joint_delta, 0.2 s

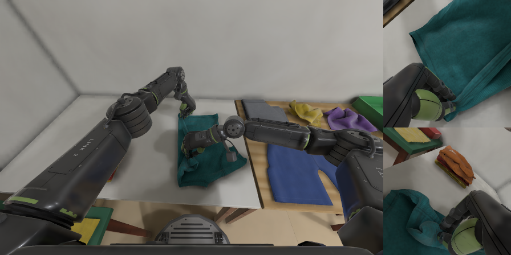R joints 71 40 -89 110 100 -36 -36, 379 14 810, 0 28 -96, -2 96 28, 0, tips 16 34 123, 21 48 125, 5 46 125, -13 47 122, -28 49 109. L joints 83 -7 -80 15 90 -80 -65, 617 45 806, -3 38 -92, -7 92 38, 0, tips 14 -39 125, 21 -52 126, 3 -51 126, -13 -47 121, -28 -49 109. Torso joints 330. Base. Camera 102 -1 1297, 66 0 -75, 0 -100 0

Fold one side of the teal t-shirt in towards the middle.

R528495492516465495570500t503533485i498480489m500491494r500500500l500500500 L495539502570499506535500t506460479i498523489m502511494r500499500l500500500
